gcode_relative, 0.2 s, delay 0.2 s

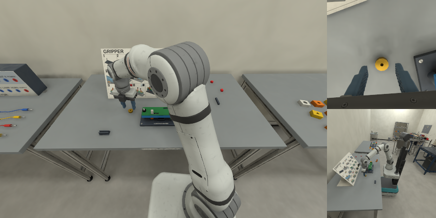R 454 391 46, 0 -1 -100, -12 -99 1, 49. Base. Camera 3 157 524, 68 6 -73, 8 -100 0

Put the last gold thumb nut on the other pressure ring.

G91 G1 X-1.0 Y-0.8 Z-14.2 A0.5 B0.0 C-0.5 S49.0
